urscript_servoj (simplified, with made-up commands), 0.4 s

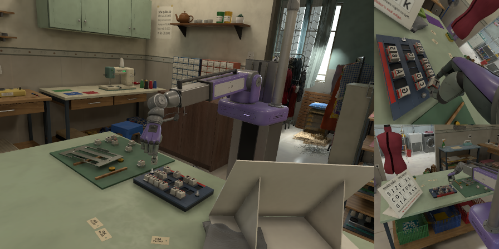R joints -1 82 166 29 -57 -53, 760 97 100, -1 -1 -100, 73 69 -1, 4, tips 15 30 121, 16 65 122, 7 33 76, -8 29 69, -17 31 61. Torso joints 668. Base. Camera 1357 857 518, -68 -68 -27, -72 69 8
servoj([-0.0159, 1.4380, 0.166, 0.4979, -1.0014, -0.9175])
rq_move(244)
set_thumb([0.015, 0.030, 0.121])
set_index([0.016, 0.065, 0.122])
set_middle([0.007, 0.033, 0.076])
set_ring([-0.008, 0.029, 0.069])
set_little([-0.017, 0.031, 0.061])
set_torso([0.668])
set_base([0.000, 0.000, 0.0000])

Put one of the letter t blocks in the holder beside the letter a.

servoj([-0.2117, 1.3981, 0.130, -0.0345, -0.7533, 0.0560])
rq_move(255)
set_thumb([0.015, 0.034, 0.120])
set_index([0.016, 0.061, 0.121])
set_ring([-0.008, 0.029, 0.068])
set_little([-0.016, 0.031, 0.062])
set_base([0.000, 0.000, -0.0005])
